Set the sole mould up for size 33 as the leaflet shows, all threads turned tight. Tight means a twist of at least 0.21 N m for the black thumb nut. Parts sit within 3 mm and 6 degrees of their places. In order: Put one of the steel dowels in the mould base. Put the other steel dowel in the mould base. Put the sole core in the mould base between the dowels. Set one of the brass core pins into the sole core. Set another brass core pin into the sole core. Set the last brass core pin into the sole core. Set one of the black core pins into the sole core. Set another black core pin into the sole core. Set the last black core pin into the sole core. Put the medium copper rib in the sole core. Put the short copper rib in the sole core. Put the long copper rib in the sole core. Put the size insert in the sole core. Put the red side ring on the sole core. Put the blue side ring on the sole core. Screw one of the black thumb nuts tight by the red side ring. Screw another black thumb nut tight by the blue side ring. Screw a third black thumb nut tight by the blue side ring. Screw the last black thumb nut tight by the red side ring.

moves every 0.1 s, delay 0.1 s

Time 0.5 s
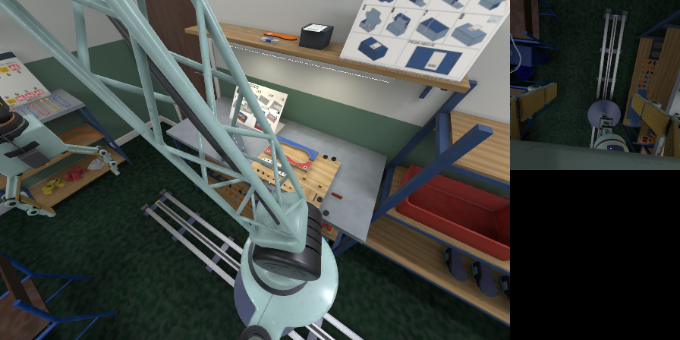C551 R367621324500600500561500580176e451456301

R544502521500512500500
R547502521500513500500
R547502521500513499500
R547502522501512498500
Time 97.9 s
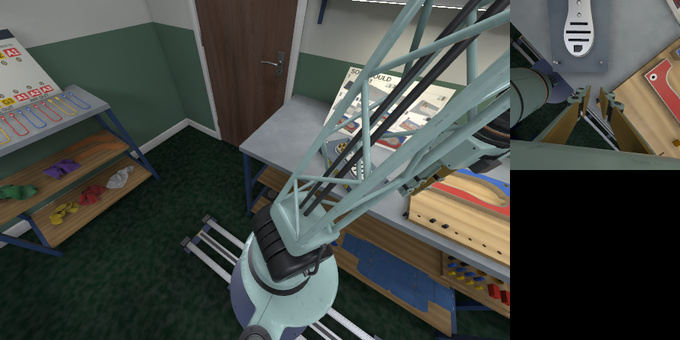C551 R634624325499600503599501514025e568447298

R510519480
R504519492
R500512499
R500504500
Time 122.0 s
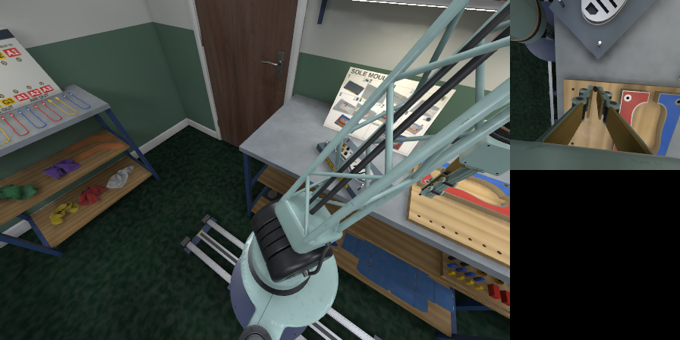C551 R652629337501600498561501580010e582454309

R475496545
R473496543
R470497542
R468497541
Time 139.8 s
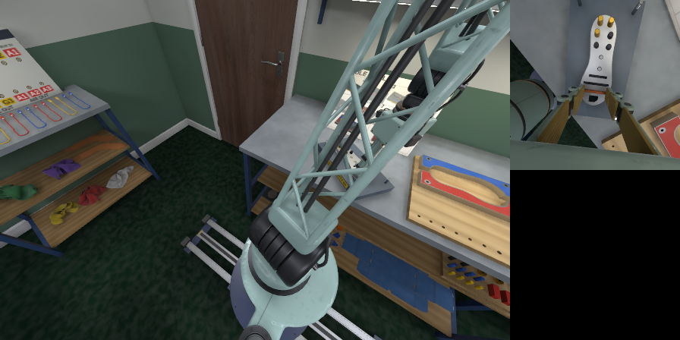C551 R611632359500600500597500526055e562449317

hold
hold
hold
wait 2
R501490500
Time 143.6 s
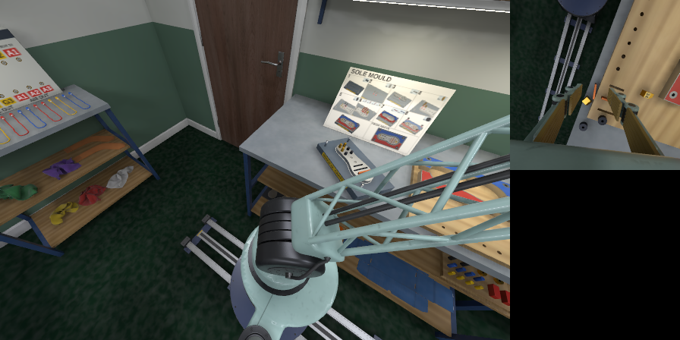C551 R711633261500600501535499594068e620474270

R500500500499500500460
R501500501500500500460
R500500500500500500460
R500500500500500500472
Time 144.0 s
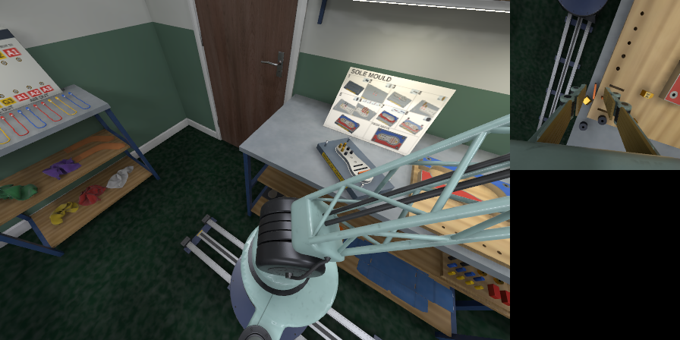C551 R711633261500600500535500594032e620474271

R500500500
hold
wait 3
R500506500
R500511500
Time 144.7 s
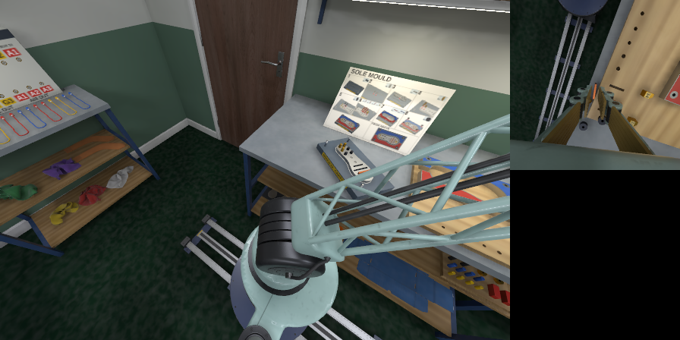C551 R711634261500600500535500594019e620474271

R500513500500501500500
R500510500
R500507500
hold
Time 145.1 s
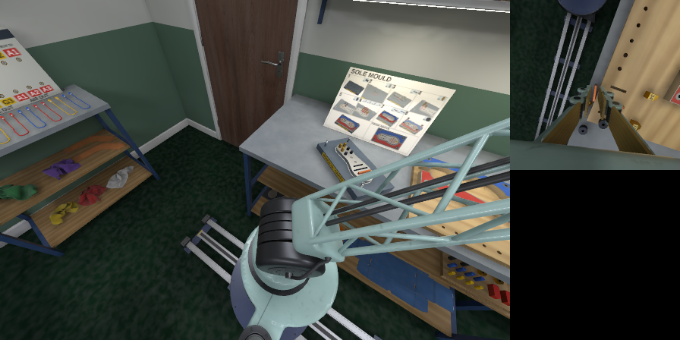C551 R711638261500600500536500593019e623476270

hold
hold
hold
R500502500
R500504500
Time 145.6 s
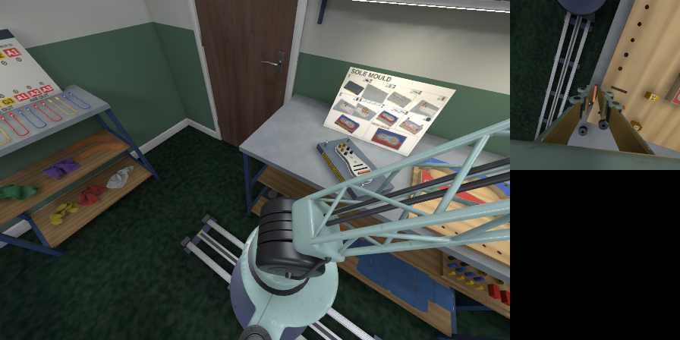C551 R711638261500600500536500593019e623476270

R500506500
R500505500
R500503500
hold
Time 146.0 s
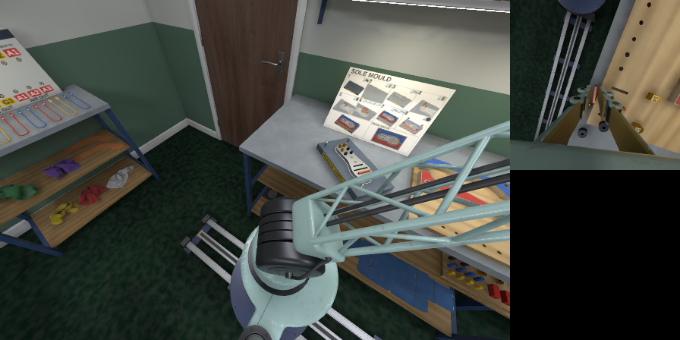C551 R711641261500600500536500593019e624477270

hold
R500500500500500500481
hold
hold
hold
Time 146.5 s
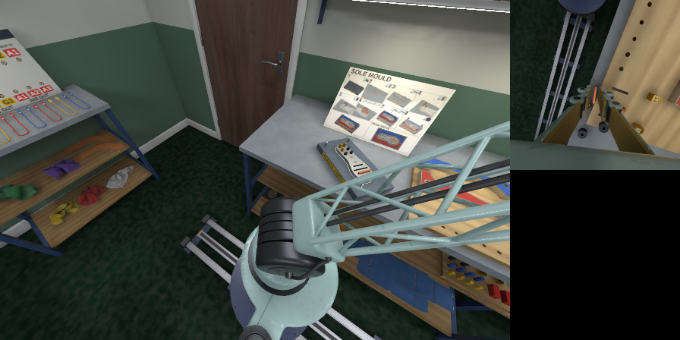C551 R711641261500600500536500593012e624477270

hold
hold
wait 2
R500489501
R498478503
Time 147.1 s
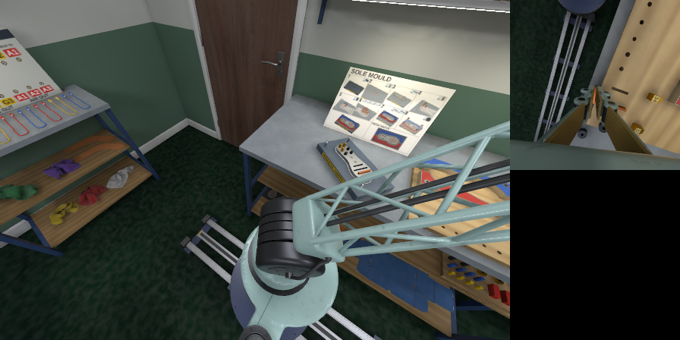C551 R710641261500600500536500593005e623476270

R489471512500498500500
R479474522500496500500
R470481531500495500500
R465490537500494501500
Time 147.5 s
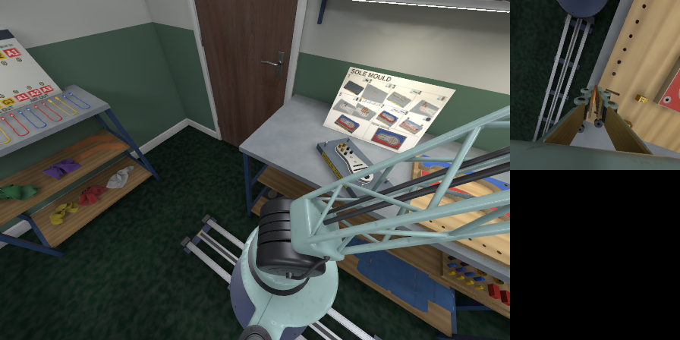C551 R704629268501600500532500595005e612467276

R463496539500493502500
R462496540501493502500
R462496539501493502500
R463496539502493502500
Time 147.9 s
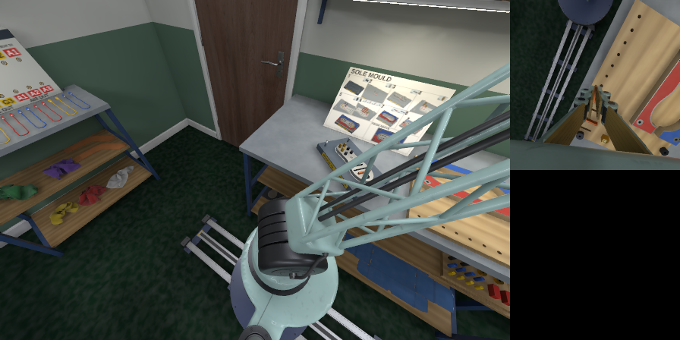C551 R688627285502600499523501597005e600460285

R463496540502493502500
R462496540501494502500
R462496540501494502500
R462496539502493502500
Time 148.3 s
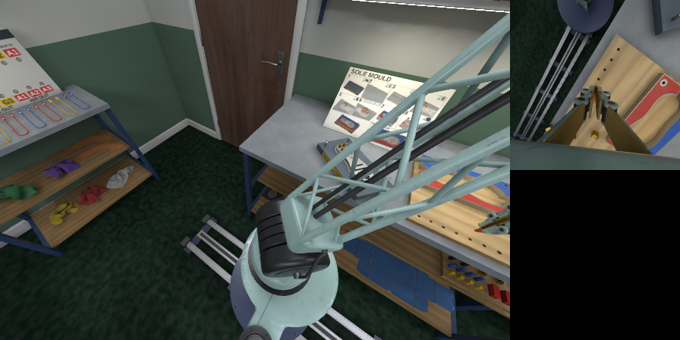C551 R669625304502600498512502599005e588454292

R462496539502493502500
R462496540502493502500
R463496540501493502500
R463496540502493502500
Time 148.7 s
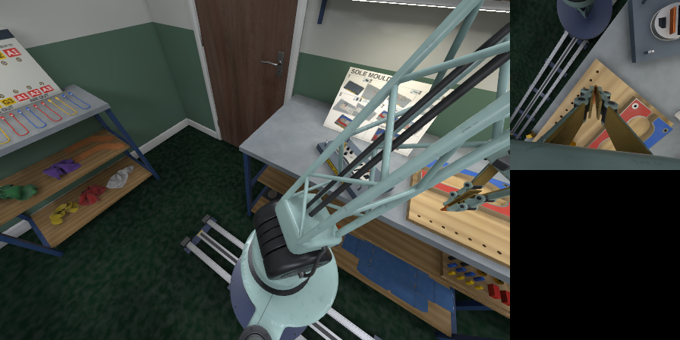C551 R655623319502600498502501600005e576450299

R462496540502494502500
R462496540502494502500
R462496540502493502500
R463496540502493502500
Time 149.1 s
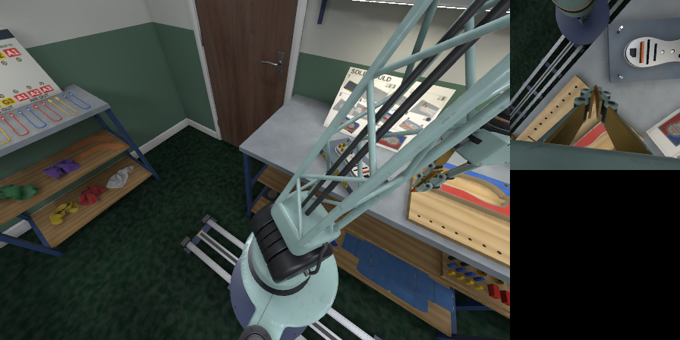C551 R638621336502600498493502600005e565447305

R463496540502493503500
R463496540502493503500
R462496540502493502500
R463498539502493502500
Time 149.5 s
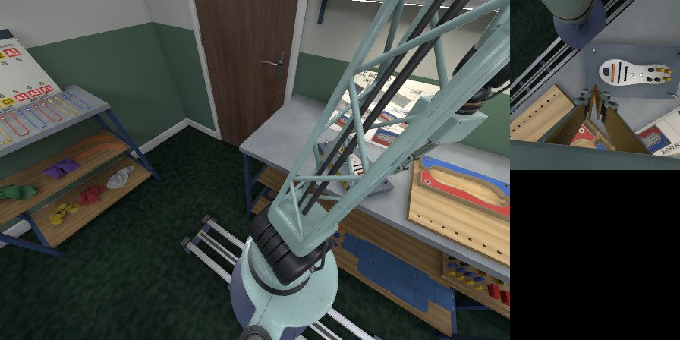C551 R619619356502600498481502598005e556446310

R466505535502494502500
R472514530502495503500
R484520518
R495521507
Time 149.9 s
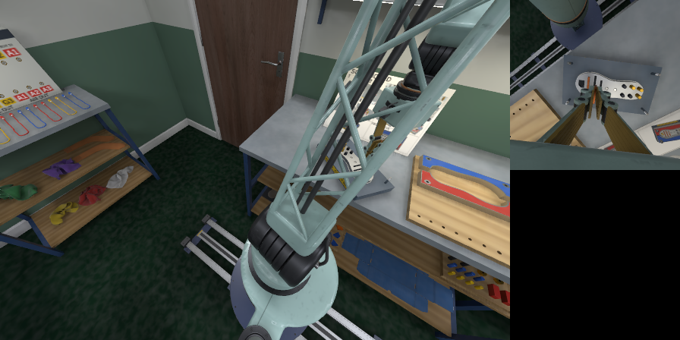C551 R608623367502600498474503596005e555447317

R500514501
hold
hold
hold
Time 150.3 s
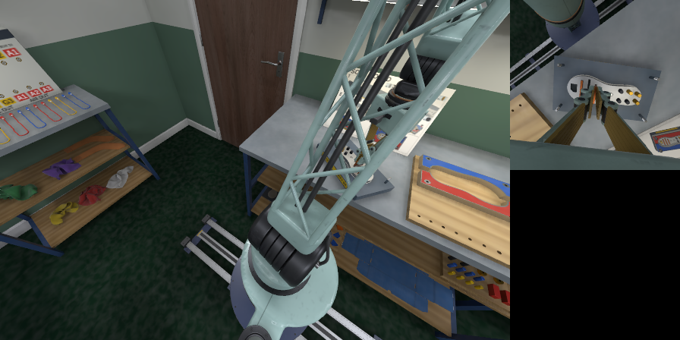C551 R607627368500600500474500597005e558448319

hold
hold
hold
R500501501
R500503501
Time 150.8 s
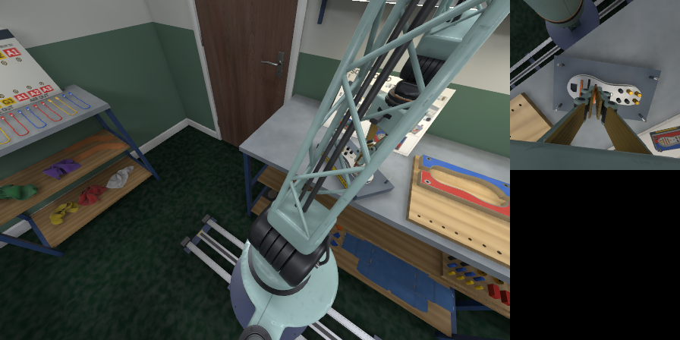C551 R607628368500600500474500597005e558448319

R500505500
R499505500
R499505500501500500500
R500504500
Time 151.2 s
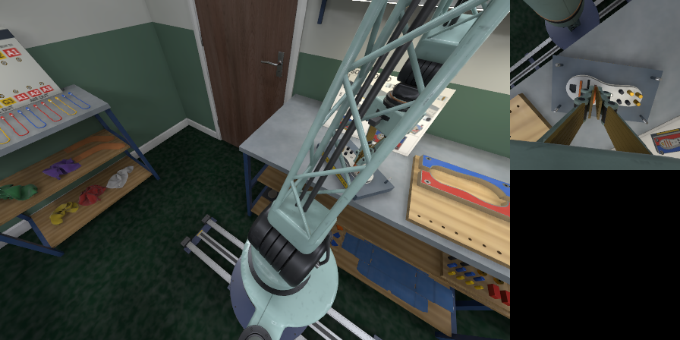C551 R607630368500600500474500596005e559449320

R500505500
R500505500
R500505500
R500504500
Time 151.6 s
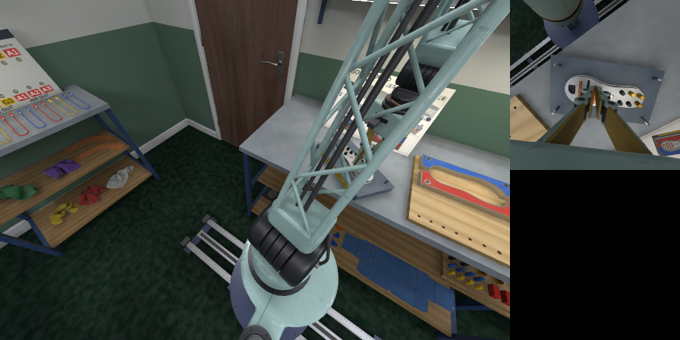C551 R607632368500600500474500596005e561449322

R500504500
hold
hold
R500500500
hold
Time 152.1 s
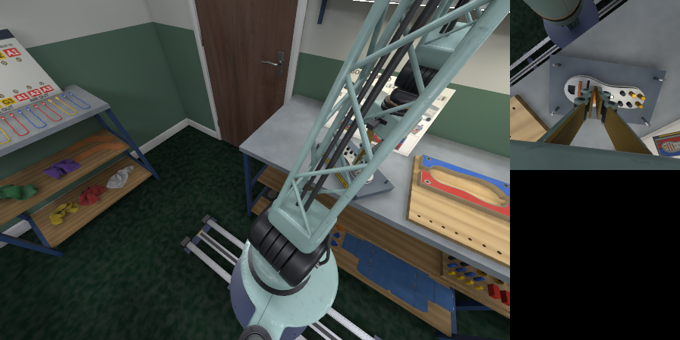C551 R607633368500600500474500597005e561450322

hold
hold
R500500500500500500510
R500500500500500500504
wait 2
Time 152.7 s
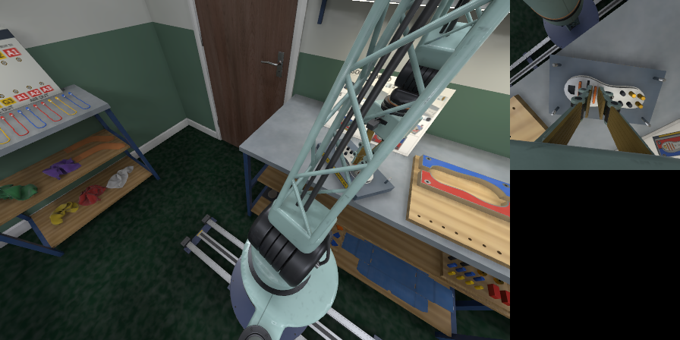C551 R607633368500600500474500597010e561450322

hold
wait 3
R500491500
R503482498
R513478488500502500500
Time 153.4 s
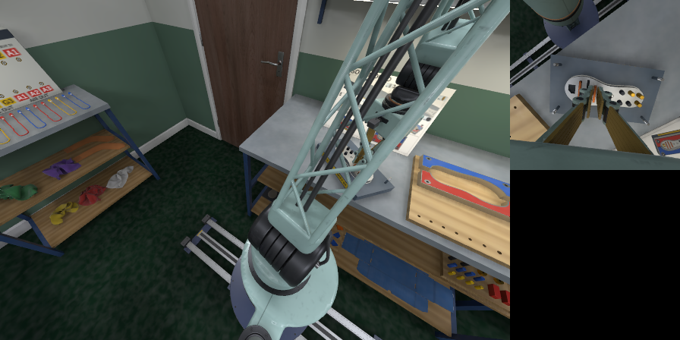C551 R608629368500600500474500596010e559448319

R526482479500505500500
R534491471500508500500
R539499467499509500500
R541502466498509500500
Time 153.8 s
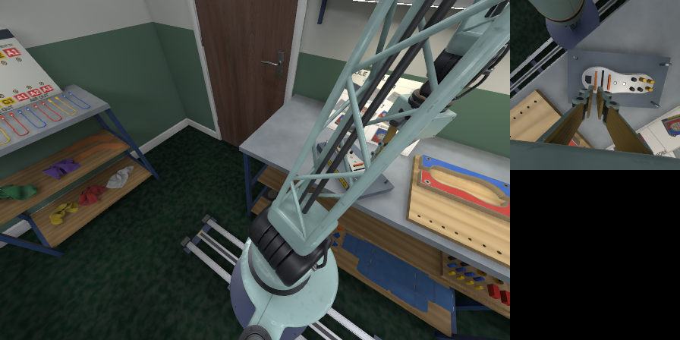C551 R621624356499600502484498599010e562447312

R541502465498508499500
R540503465498508498500
R541503465498509498500
R541503465498509498500
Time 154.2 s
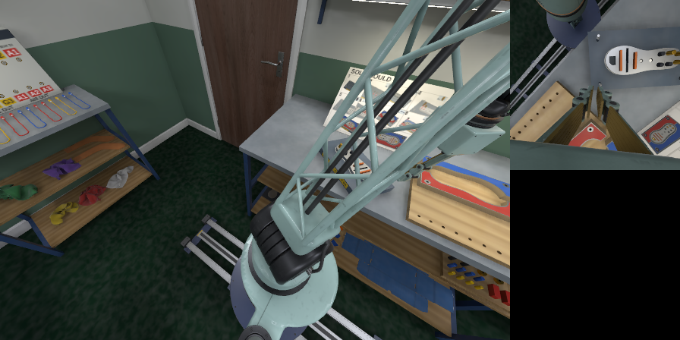C551 R639625341498600502496498600010e572450307

R541503465498509498500
R540503465498509498500
R540503465497509498500
R541503465498508498500
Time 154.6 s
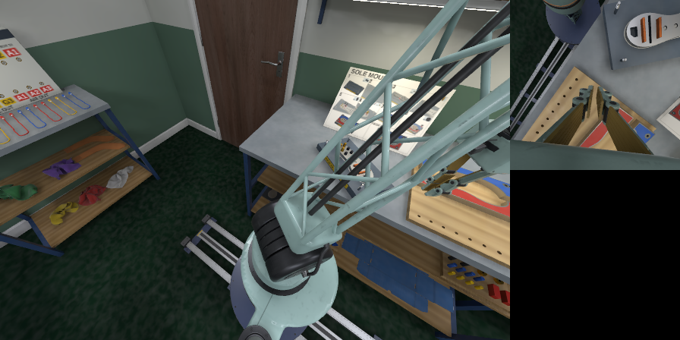C551 R657626326499600502510498599010e583453301

R542503466498508499500
R541503465498509499500
R541503466498509498500
R540503465498509498500
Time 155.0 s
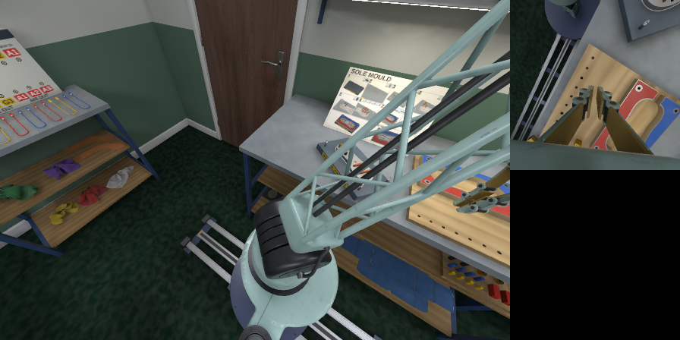C551 R675627312498600502523499597010e595458295

R541503465498509498500
R542504465498509498500
R540503466498508498500
R541503466498508498500
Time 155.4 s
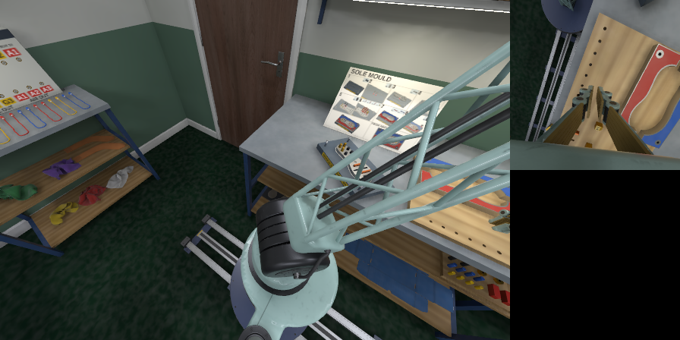C551 R692628297499600501535499594010e606464288

R541503465499509499500
R542503465499509499500
R541504465499509498500
R538503467498508498500
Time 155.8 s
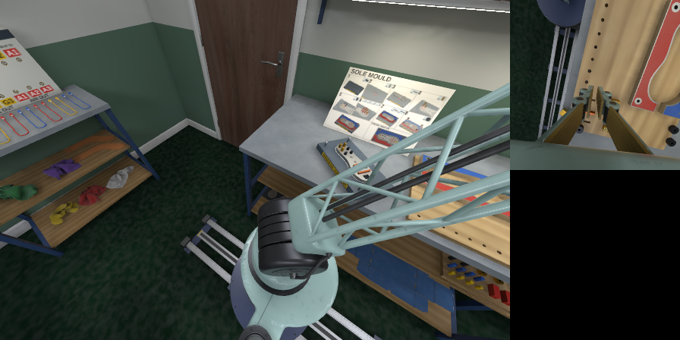C551 R710629282498600501547499588010e618472281

R536503470498507498500
R527506478499506498500
R516509486499504498500
R507506494
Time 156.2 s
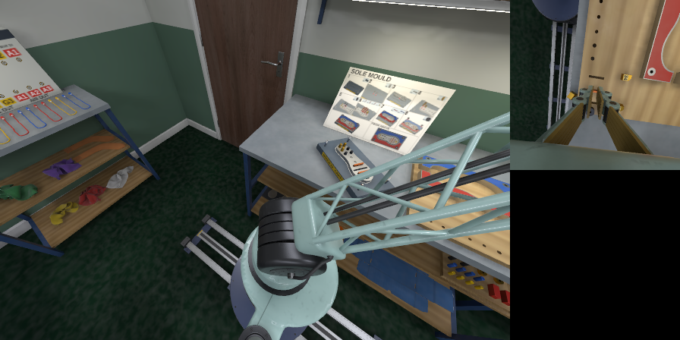C551 R722631272499600501555500584010e626479276

R502503499
R500500501
hold
hold
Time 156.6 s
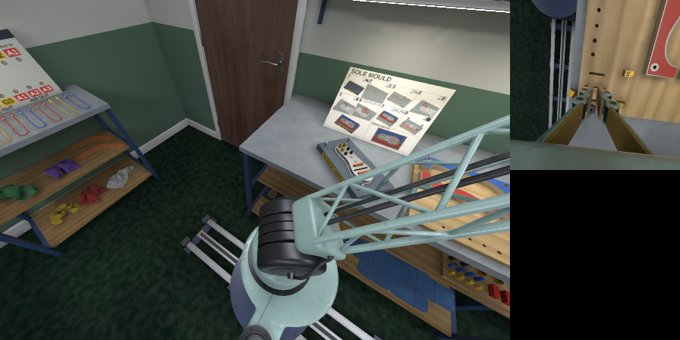C551 R723631271500600500555500584010e626479276

hold
R500500500500500500540
R500500500500500500540
R500500500500500500540
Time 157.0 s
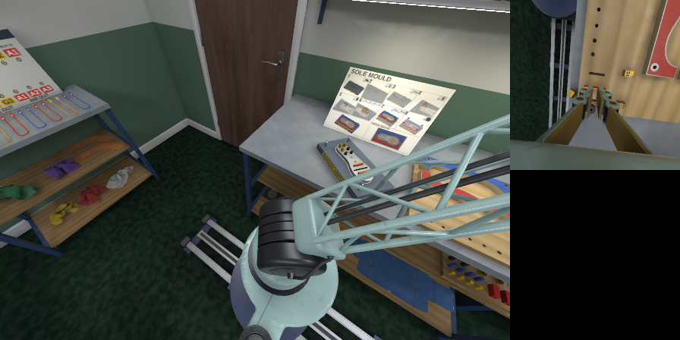C551 R723631271500600500555500584018e626479276

R500501500500500500540
R500500500500500500540
R500500500500500500540
hold
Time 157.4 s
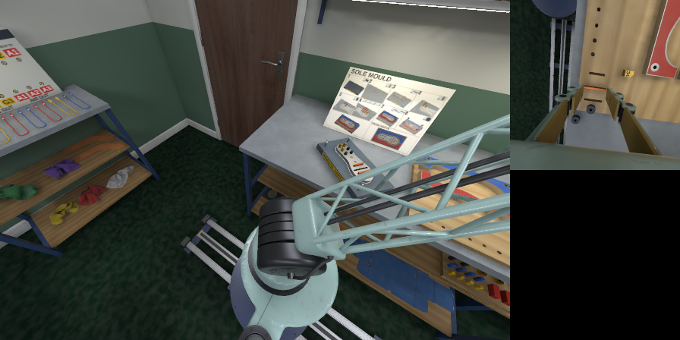C551 R723631271500600500555500584075e626479276

hold
hold
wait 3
R500509500
R500517500500501500500
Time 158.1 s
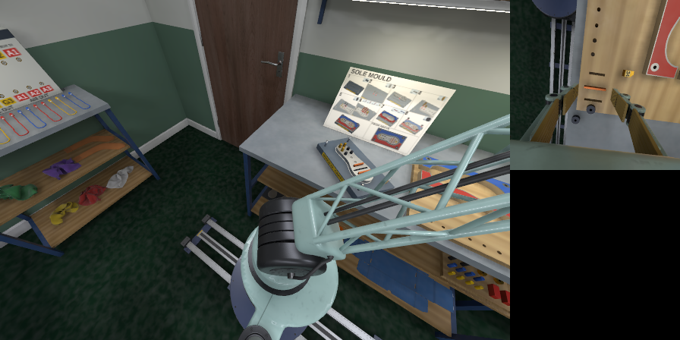C551 R723632271500600500555500584086e627479276

R500520500
R500515500
R501509500
hold
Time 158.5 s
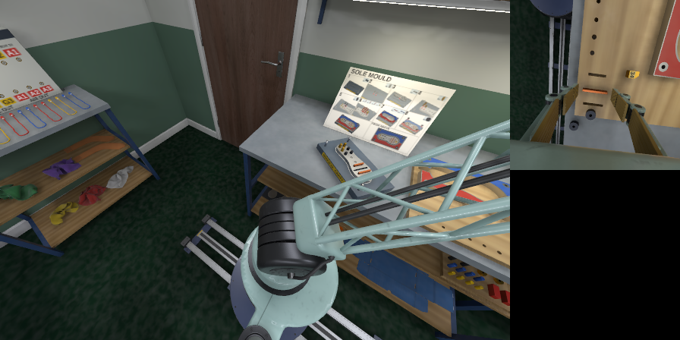C551 R723640271500600500556500583086e630482276

hold
hold
R500500500500500500460
R500500500500500500460
R500500500500500500460
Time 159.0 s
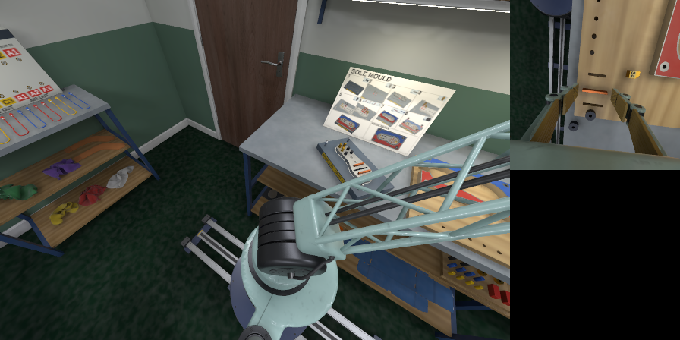C551 R723639271500600500556500583086e630482276

R500500500500500500460
R500500500500500500460
R500500500500500500490
R500500500500500500490
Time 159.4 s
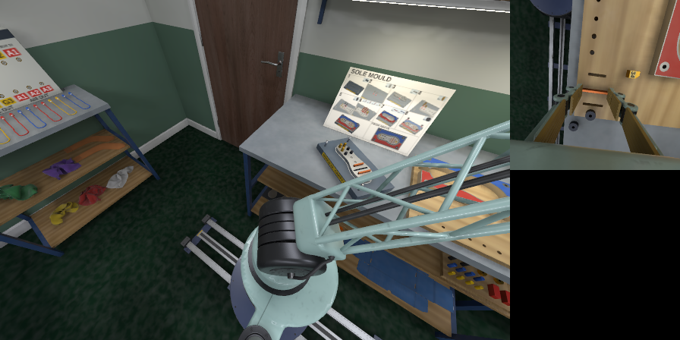C551 R723639271500600500556500583065e630482276

R500500500500500500490
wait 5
R499490500
R497480502
R486477512500502500500
R474481523500505500500
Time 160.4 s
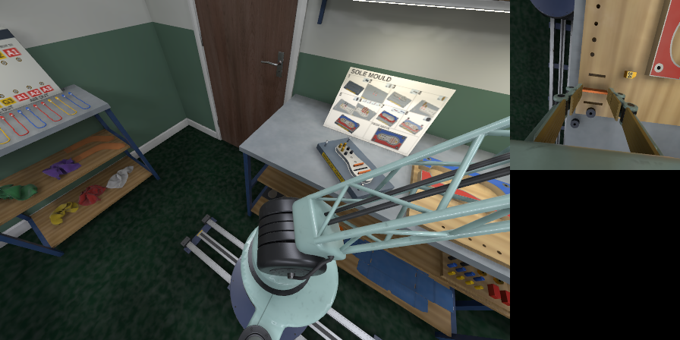C551 R720633274501600501557499582065e625478277

R464487530499507501500
R460492533500507501500
R460496534501507502500
R459495534501507502500
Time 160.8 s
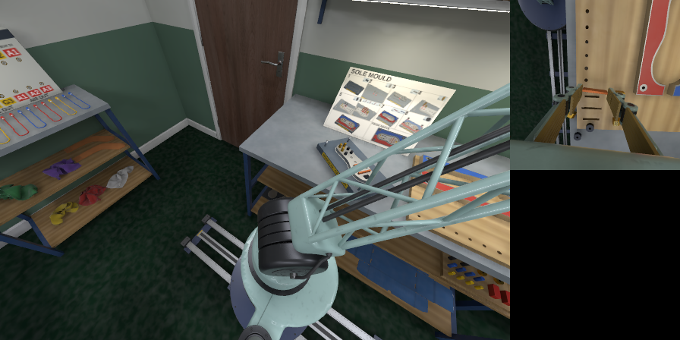C551 R704629287502600499565499576065e612468285

R459495534501507502500
R459494534501507502500
R459494534501507502500
R460495534501508502500
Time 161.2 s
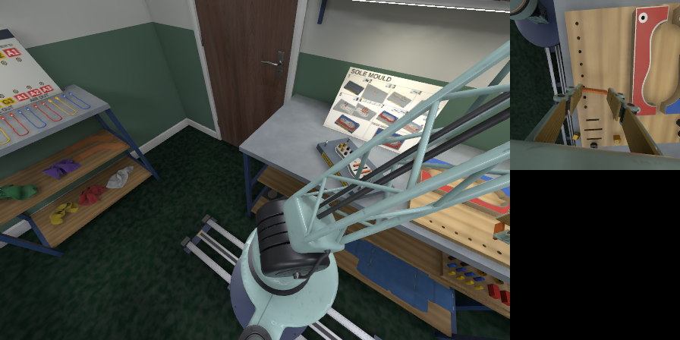C551 R686627302502600499573499568065e600460292

R460495533501508502500
R460495533501507502500
R459495534502507502500
R459495535502507502500
